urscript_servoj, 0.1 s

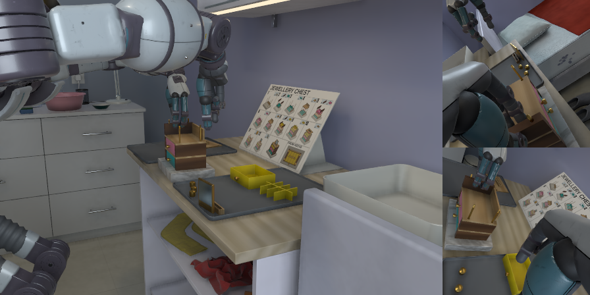R joints 144 64 -99 115 114 -56 -22, 661 -182 220, 2 5 -100, 36 93 5, 37, tips 21 18 153, 21 98 154, 8 55 92. L joints 137 66 -98 126 109 -51 -21, 583 144 159, 0 -6 -100, -25 97 -6, 13, tips 21 -41 153, 33 -73 155, 9 -74 155. Torso joints 290. Base. Camera 529 -1208 388, 15 96 -23, 99 -15 0
servoj([2.5057, 1.1174, -1.7274, 2.0070, 1.9954, -0.9712, -0.3924]) # right
rq_move(175) # right
set_thumb([0.021, 0.018, 0.153]) # right
set_index([0.021, 0.098, 0.154]) # right
set_middle([0.008, 0.055, 0.092]) # right
servoj([2.3927, 1.1581, -1.7109, 2.1993, 1.9076, -0.8920, -0.3682]) # left
rq_move(228) # left
set_thumb([0.021, -0.041, 0.153]) # left
set_index([0.033, -0.073, 0.155]) # left
set_middle([0.009, -0.074, 0.155]) # left
set_torso([0.290])
set_base([0.000, 0.000, 0.0000])

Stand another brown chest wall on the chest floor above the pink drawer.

servoj([2.5080, 1.1174, -1.7263, 2.0075, 1.9961, -0.9728, -0.3910]) # right
set_middle([0.008, 0.054, 0.092]) # right
servoj([2.4183, 1.1576, -1.7158, 2.1977, 1.9253, -0.9002, -0.3681]) # left
rq_move(212) # left
set_thumb([0.021, -0.036, 0.153]) # left
set_index([0.032, -0.078, 0.155]) # left
set_middle([0.009, -0.079, 0.155]) # left
set_torso([0.289])
set_base([0.000, 0.000, -0.0001])
